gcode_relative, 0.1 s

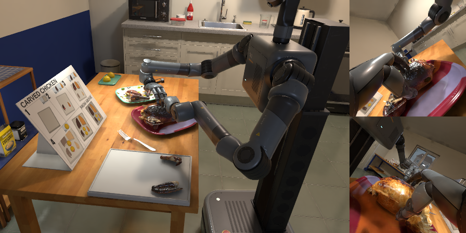R 494 -208 824, -27 59 -76, -24 72 65, 91, tips 17 -7 123, 28 100 125, 6 102 125, -17 100 121. L 449 -103 835, 13 -55 -83, -25 79 -56, 59, tips 17 -9 124, 27 -84 125, 6 -85 125, -16 -85 121. Base. Camera 500 996 1411, -6 -88 -48, -100 4 5

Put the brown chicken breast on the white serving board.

T1 G91 G1 X-0.9 Y1.8 Z-0.8 A0.9 B0.5 C-0.5 S83.7
T1 M100 (middle) 0.0 2.5 0.4
T2 G91 G1 X0.4 Y-1.0 Z-2.1 A0.3 B0.2 C0.0 S58.6
